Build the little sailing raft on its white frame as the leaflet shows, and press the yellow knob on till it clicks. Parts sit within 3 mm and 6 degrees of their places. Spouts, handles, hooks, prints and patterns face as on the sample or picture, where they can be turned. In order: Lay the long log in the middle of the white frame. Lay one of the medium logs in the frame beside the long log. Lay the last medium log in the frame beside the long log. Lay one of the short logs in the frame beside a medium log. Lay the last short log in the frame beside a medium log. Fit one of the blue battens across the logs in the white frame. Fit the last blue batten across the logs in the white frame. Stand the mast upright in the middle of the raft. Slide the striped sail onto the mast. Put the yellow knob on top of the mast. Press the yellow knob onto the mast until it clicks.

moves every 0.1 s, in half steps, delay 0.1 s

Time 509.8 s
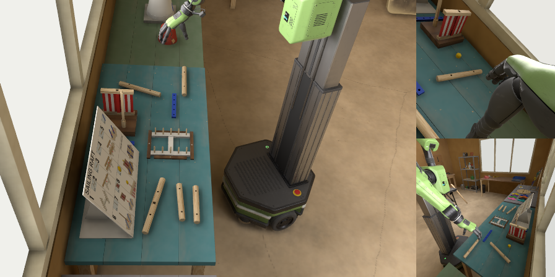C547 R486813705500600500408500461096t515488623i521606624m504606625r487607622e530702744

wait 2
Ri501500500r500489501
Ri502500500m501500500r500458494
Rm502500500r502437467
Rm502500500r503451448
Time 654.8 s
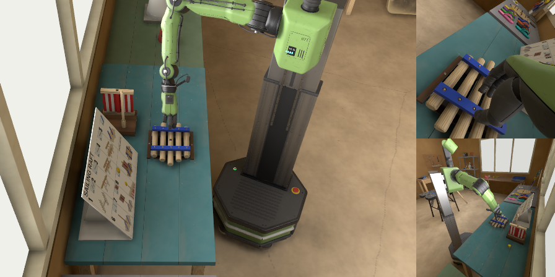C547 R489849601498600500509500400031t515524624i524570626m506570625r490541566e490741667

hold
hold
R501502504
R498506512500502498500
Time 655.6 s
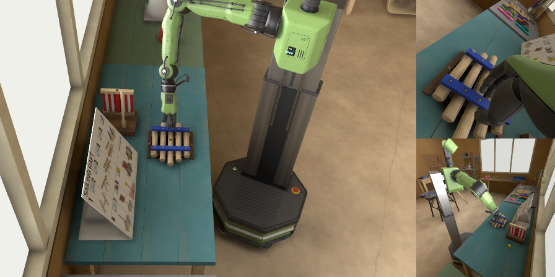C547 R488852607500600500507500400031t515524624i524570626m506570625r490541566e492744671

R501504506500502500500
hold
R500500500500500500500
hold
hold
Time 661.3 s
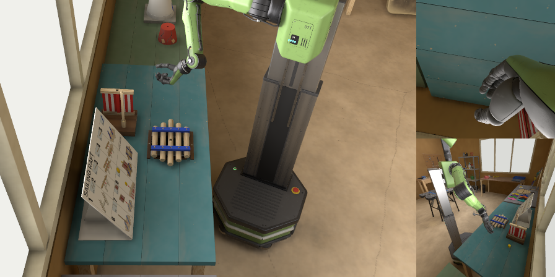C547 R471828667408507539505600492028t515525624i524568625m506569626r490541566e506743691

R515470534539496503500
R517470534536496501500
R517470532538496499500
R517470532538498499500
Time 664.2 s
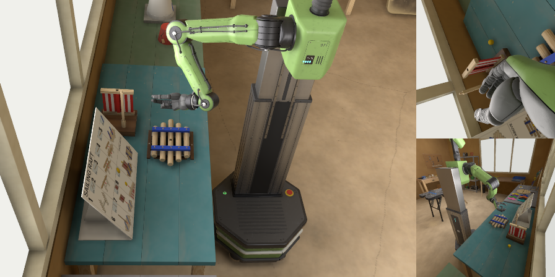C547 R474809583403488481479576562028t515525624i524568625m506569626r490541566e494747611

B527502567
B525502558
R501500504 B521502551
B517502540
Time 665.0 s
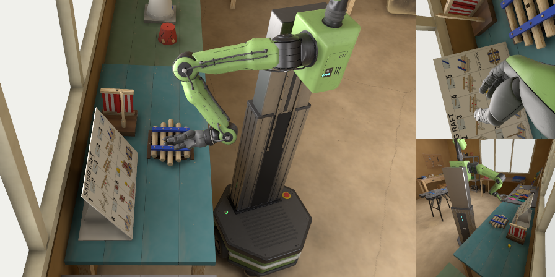C547 R489809537410488459464576555028t515525624i524568625m506569626r490541566e502747569

hold
hold
hold
R491508505504502501500 B500500500
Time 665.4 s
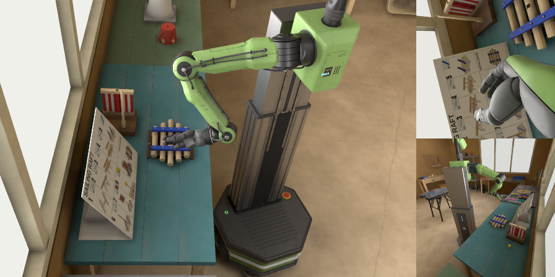C547 R489809538410488459465576555028t515525624i524568625m506569626r490541566e501747569

R474520514510504503500
R456534529519508503500
R439544541527510504500
R433550552531512504500
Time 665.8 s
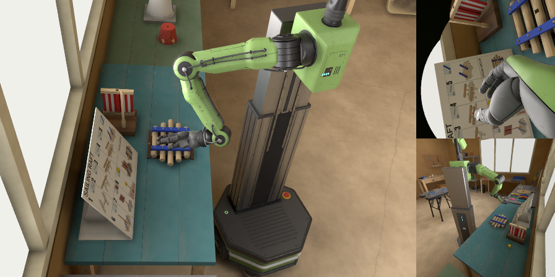C547 R481814542408490461465569564028t515525624i524568625m506569626r490541566e502749572

R434552562533514501500
R437550570534514499500
R442546575534512497500
R447544580532512495500
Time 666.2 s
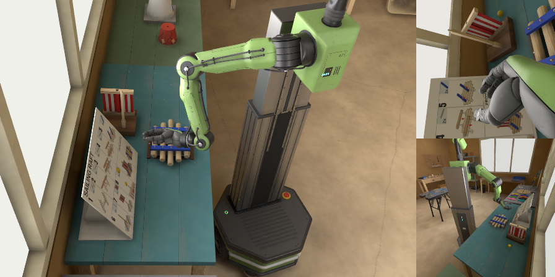C547 R466825556405497469472550582028t515525624i524568625m506569626r490541566e506755580

R452542586532514495500
R458540591533514493500
R465538592531514491500
R471534595531514491500
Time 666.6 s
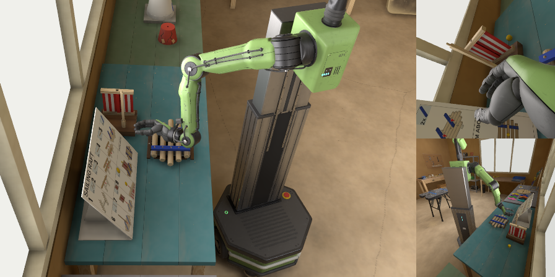C547 R455835578402508480483526595028t515525624i524568625m506569626r490541566e512762589

R478532598531514490500
R483530595529512490500
R489524591525512490500
R496518567519508491500
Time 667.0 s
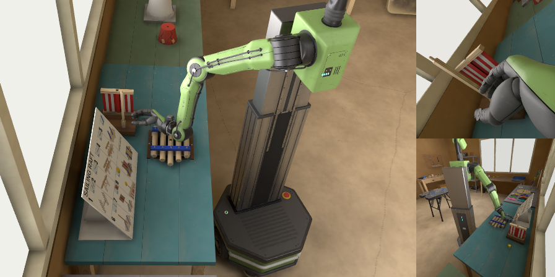C547 R450841596402517491492508599028t515525624i524568625m506569626r490541566e516767594

R498512545513506494500
R499506522
hold
hold
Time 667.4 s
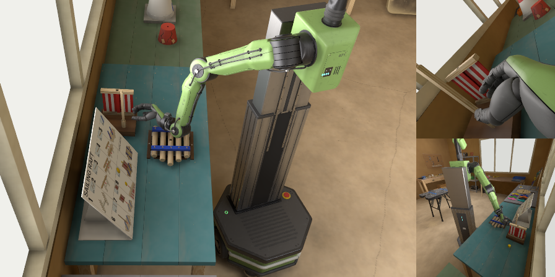C547 R450843605402521496496500600028t515525624i524568625m506569626r490541566e519770596

R494502501
R486502500
R476504499
R470506500500500498500
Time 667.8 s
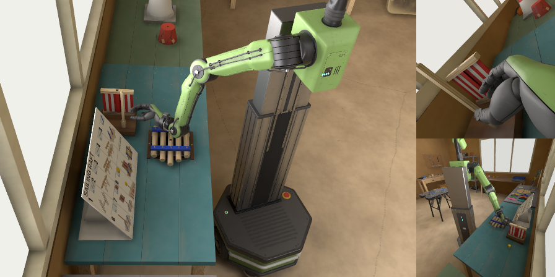C547 R448843605402521496496500600028t515525624i524568625m506569626r490541566e519770595

R468506501
R472504500
R478504501
R482504501
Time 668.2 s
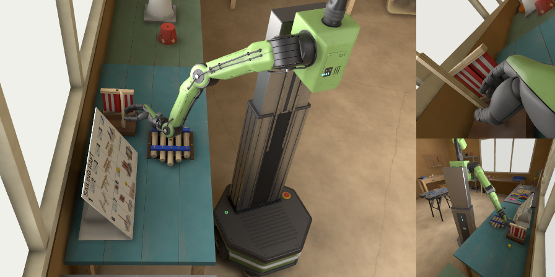C547 R440845605403522497497500600028t515525624i524568625m506569626r490541566e520774591

R488502500500500500500
R494502499
hold
R498500500500500500500
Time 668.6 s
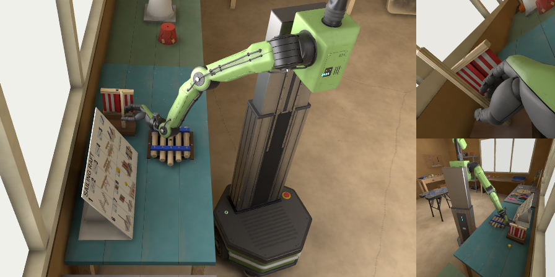C547 R438845605403522497497500600028t515525624i524568625m506569626r490541566e520775589

hold
hold
Rt500505500i500497500m500495500
Rt500506500i500496500m500494500
Ri500496500m500494500
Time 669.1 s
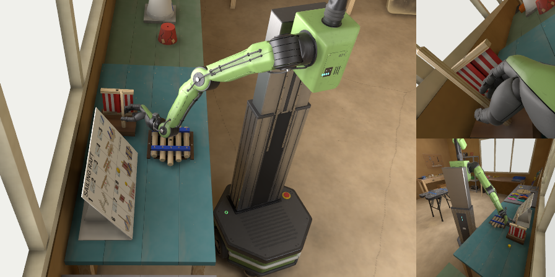C547 R438845605403523497497500600026t515526624i524568625m506567626r490541566e520775589

Rt500505500i500496500m500494499
Rt500504500i500496500m500494500
Rt500504500i500495500m500495500
Rt500505500i500495500m500495500
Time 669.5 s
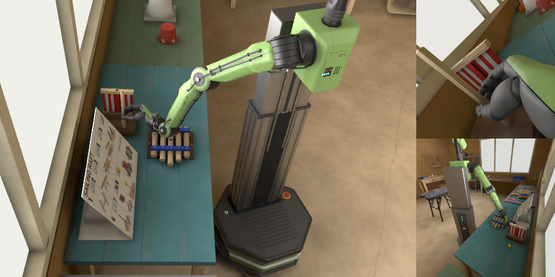C547 R438845605403523497497500600013t515533625i524562625m506559625r490541566e520775589

Rt500501500i500495500m500499500
Rt500500499i500495500
Ri500495500
Rt500506499i500499500m500497499
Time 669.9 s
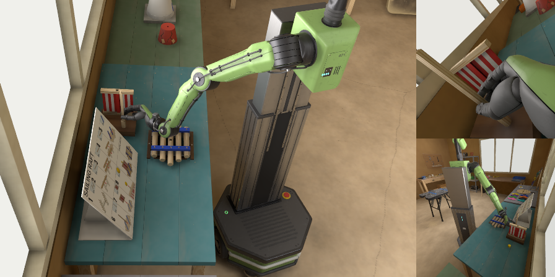C547 R438845605403523497497500600009t515533625i524556626m506557626r490541566e520775589

Rt501511498i499499499m500495498r500500498
Rt501515496i499497498m500494497r500500497
Rt501513496i499495498m500493497r500500497
Rt501511497m499493497r500500497
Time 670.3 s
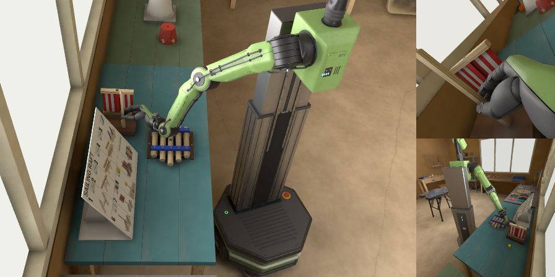C547 R438845605403523497497500600006t515536625i524557626m507557626r490541564e520775589

Rr500500497
Rr500500497
hold
Rt501511496i499495498r500501497
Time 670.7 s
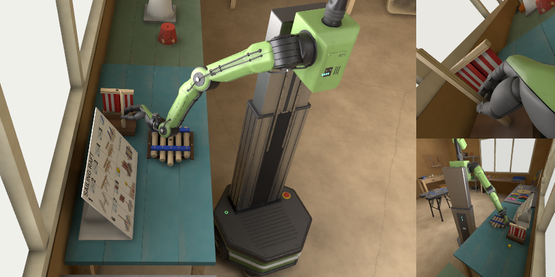C547 R438845605403523497497500600006t515536625i524556626m506557626r490541560e520775589

R502498500
R502490500e500490500
R500474500r500501498e502474498
R500458500e500460500
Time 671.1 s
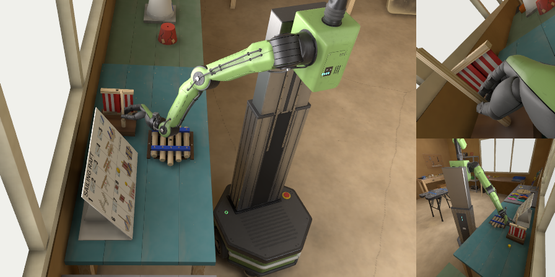C547 R438844605403522497497500600006t515536624i524556625m506557626r490542558e520774589

R502454500e500454500
R502458500e502460500
R500474500e502474498
R500490500
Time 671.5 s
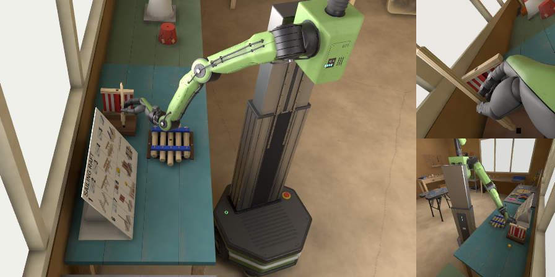C547 R438834605403522497497500600006t515536624i524556625m506556626r490542556e520765589

hold
hold
hold
R512502502
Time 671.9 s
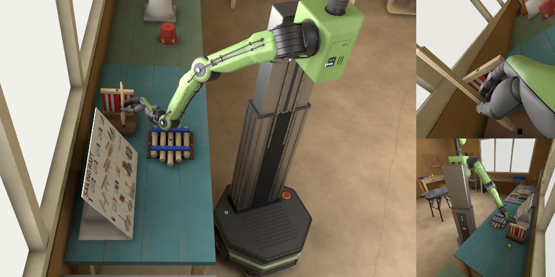C547 R438834605403523497497500600006t515536624i524556625m506556626r490542556e520764589

R529504504498502500500
R553506506494502503500
R576504507492504503500
R591498511490504503500
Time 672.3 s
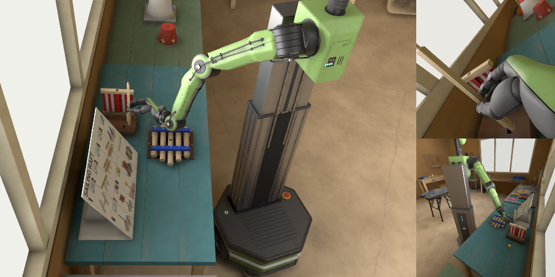C547 R449835606402521498499504600006t515536624i524556625m506556626r490542556e520761595

R597490514490504503500
R597480514490506503500
R595472513490506503500
R587468514490506503500
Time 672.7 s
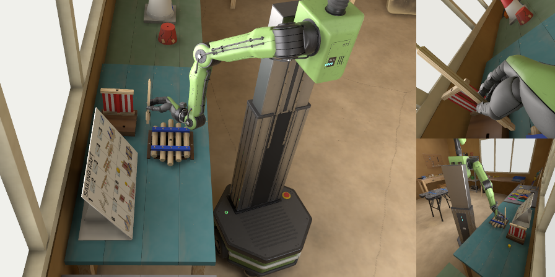C547 R468833609402520500502510599006t515536624i524556625m506556626r490542556e521757603

R577466513492506503500
R556470508494506503500
R533480503496504503500
R514490502498502502500
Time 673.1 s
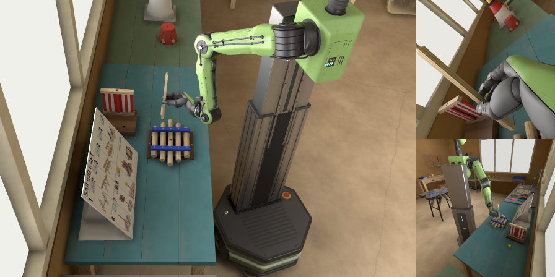C547 R483826612402518503506516599006t515536624i524556625m506556626r490542556e522751610

hold
hold
B500500501
B501500510
B502500526
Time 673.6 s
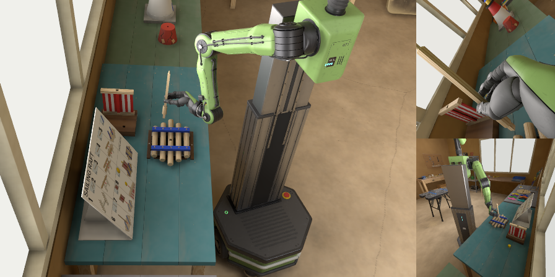C547 R483825612402517503506516599006t515536624i524556625m506556626r490542556e522751611

B504500543
R501498496 B505500556
R503498495 B505500563
R502500498 B505500563
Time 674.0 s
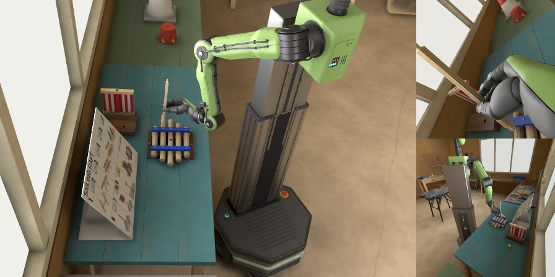C547 R483825595402517492494516599006t515536624i524556625m506556626r490542556e522751598

B505500556
R500500502 B504500544
B503500528
R500500502 B501500511
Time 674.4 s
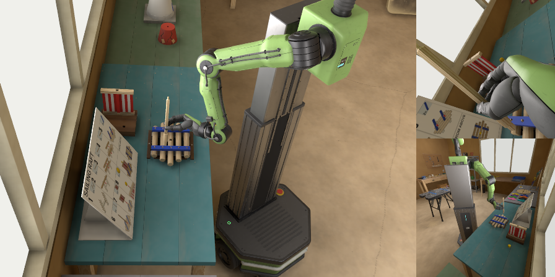C547 R487825570405517475478516596006t515536624i524556625m506556626r490542556e524751580

R499500504
hold
hold
hold
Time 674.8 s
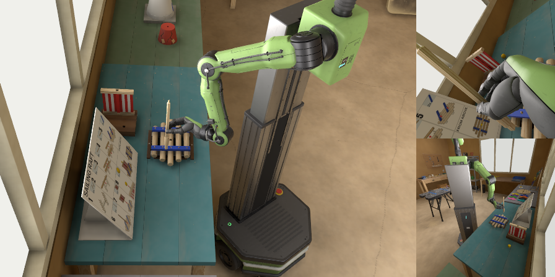C547 R487825568405517473476516596006t515536624i524556625m506556626r490542556e524751578

hold
R501504510502502500500
R504508526506506499500
R507514546510508501500
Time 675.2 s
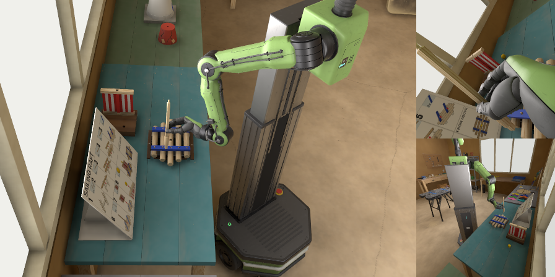C547 R487826569405518474477515596006t515536624i524556625m506556626r490542556e525751579

R509518559514512500500
R514520567516514498500
R516520566516512498500
R513516551512510498500
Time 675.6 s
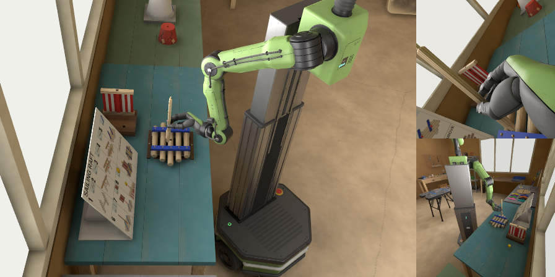C547 R489829581403520484485506599006t515536624i524556625m506556626r490542556e529755584

R510512531508506499500
R506506515
Rt500511497i499494498r500501500
hold
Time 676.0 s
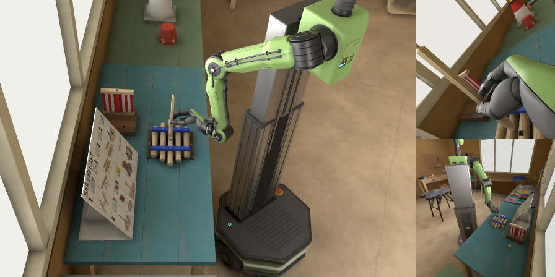C547 R491832589403522490490500599006t515536624i524556625m506556626r490542556e532757587

R500500502500500500500
hold
hold
R502502500
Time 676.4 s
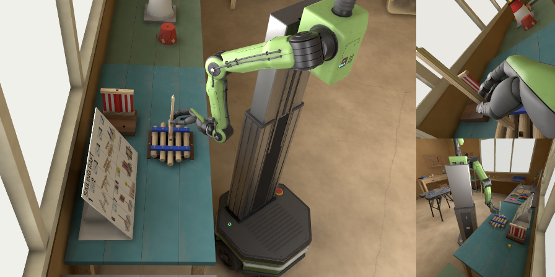C547 R491832589403522490490500600006t515535625i524556625m506556626r490543556e532757588

R502504500
R500508500498500498500
R500512500
R500514500500502500500
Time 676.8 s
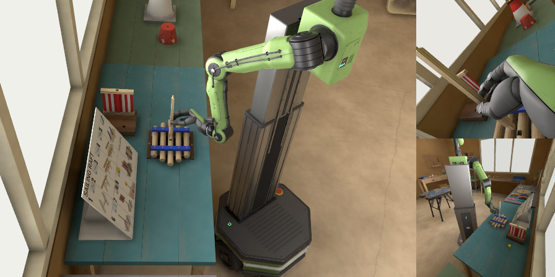C547 R491833589403523490490501600006t515535625i524556625m506556626r490543556e533758588

R500516500500502500500
R500516500
R502516500500502500500
R502516500500502500500
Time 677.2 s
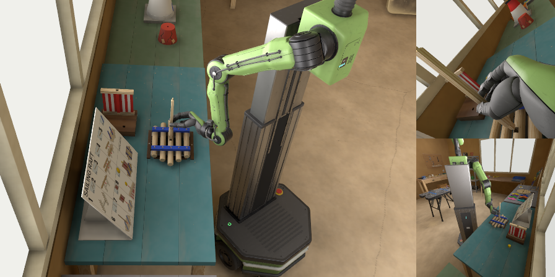C547 R491837589403523492492501600006t515535625i524556625m506556626r490543556e535761586

R500514500500502500500
R500512500
hold
R500502502
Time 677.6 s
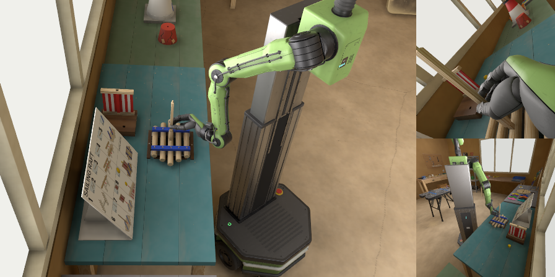C547 R491840589403523493493501600006t515535625i524556625m506556626r490543556e536764585

hold
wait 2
R502504500
R500508500
R500512500500502500500
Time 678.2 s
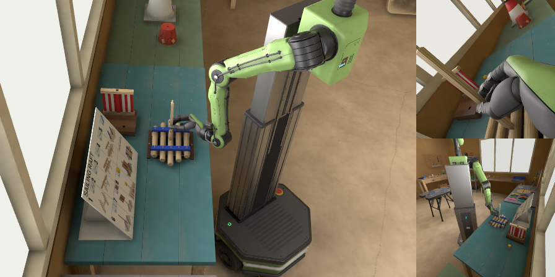C547 R491840589403523493493501600006t515535625i524556625m506556626r490543556e536764585

R502514500
R502512500
R500510500
hold
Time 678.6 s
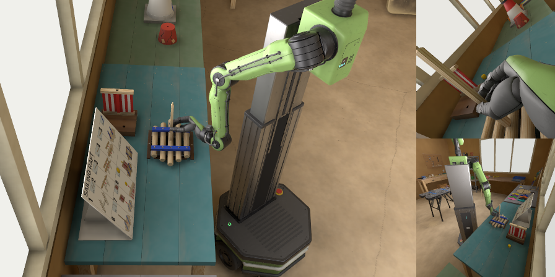C547 R491843589403523494494501600006t515535625i524556625m506556626r490543556e538767584

R500502502500500500500
hold
hold
Rt500509497i499496498m500496498
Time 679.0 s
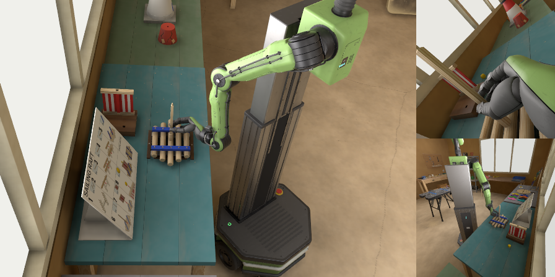C547 R491844589403523494495501600006t515535625i524556625m506556626r490543556e538767584

Rt500503499i500499499m500499499
Rt500499500i500501500m500501500
Rt500498500i500502500m500502500
Rt500497500i500503500m500503500
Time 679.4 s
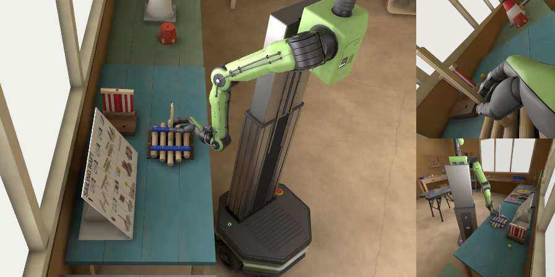C547 R491844589403523494495501600009t515534625i524557625m506557626r490543556e538767584

Rt500496500i500504500m500504500
Rt500492500i500510501m500510500r500498504
Rr500499505
Ri500506500r500499505
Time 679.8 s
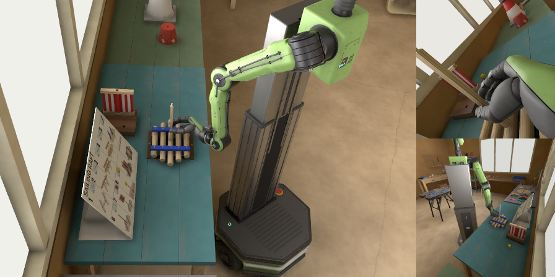C547 R491843589403523494495501600023t515528625i524565626m506565626r490542558e538767584

Rr500499505
Rr500499504
Rr500499503
R502500500r500499502
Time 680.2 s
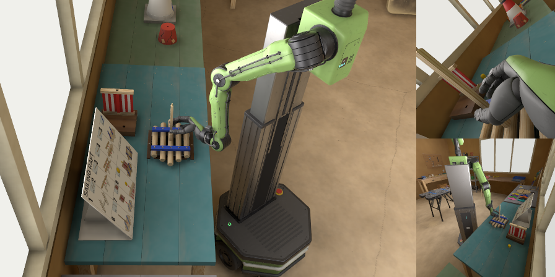C547 R491843589403523494495501600029t515525625i524568625m506568626r490541565e538767584

R506498499
R512496500
R526492500500502500500
R540490498498502500500
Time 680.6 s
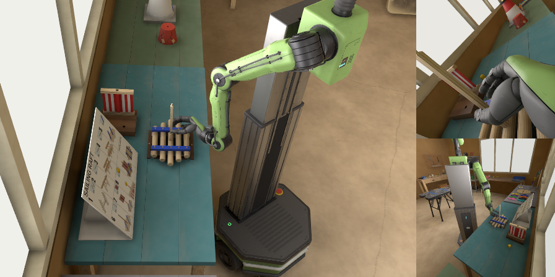C547 R493843589403523495495501600029t515525625i524568625m506568626r490540566e538767584

R547492487492502501500
R545494475484502502500
R536502458477502507500
R527508448469502510500
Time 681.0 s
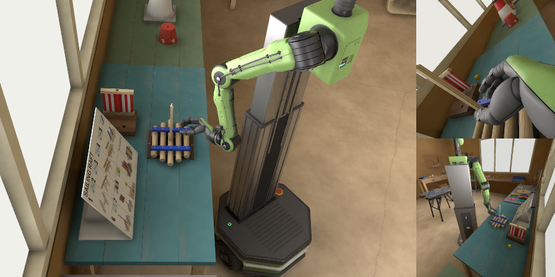C547 R502841586402522495497509600029t515525625i524569625m506568626r490540566e539766586

R522510440465502511500
R520508441463502509500
R522508440463504509500
R522506442463504509500
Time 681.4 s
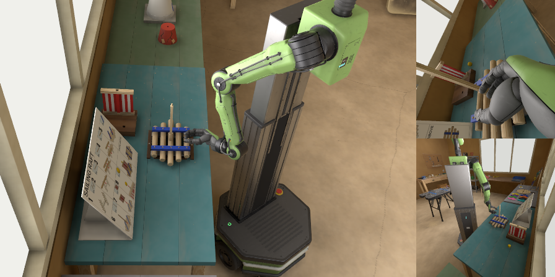C547 R508843571401511493498538592029t515525625i524569625m506568626r490540566e539770580

R522504442463504509500
R522504442465504507500
R522504442465506507500
R523502446465506507500
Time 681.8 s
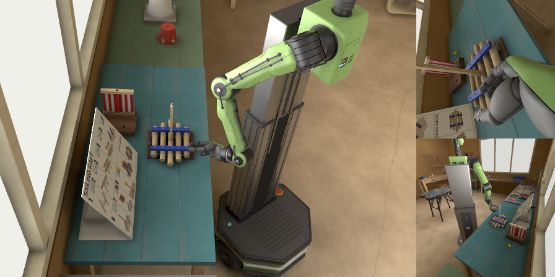C547 R513844559400503495498562579029t515525625i524569625m506568626r490540566e539772574

R525500446463506507500
R525498446463508507500
R525498446464508505500
R525498446464508505500
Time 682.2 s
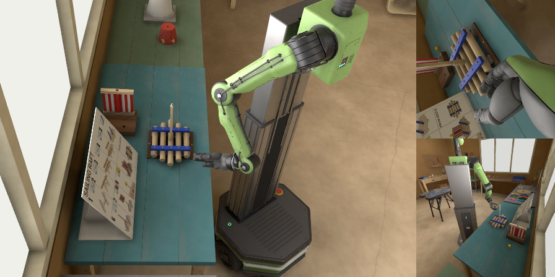C547 R518844548400498500498579561029t515525625i524569625m506568626r490540566e539773569

R525496446464508505500
R525496448464510503500
R525494450464510503500
R525494450464510503500
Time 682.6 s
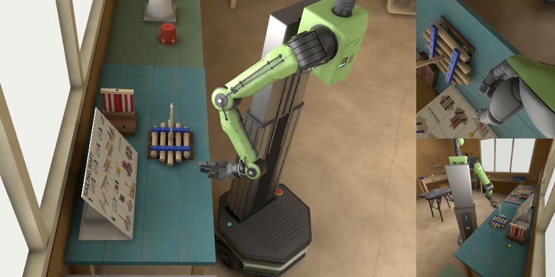C547 R524843536400496509499594535029t515525625i524569625m506568626r490540566e540775562

R527492450464510501500
R527492448464510501500
R525492450464512501500
R527490450464512501500
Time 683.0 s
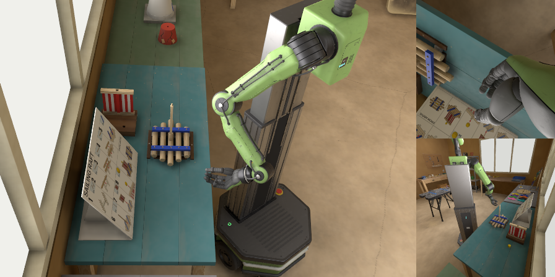C547 R529842526401498517500599511029t515525625i524569625m506568626r490540566e540776558

R527488452466512501500
R527488452465512499500
R525486452465512499500
R525486452465514499500
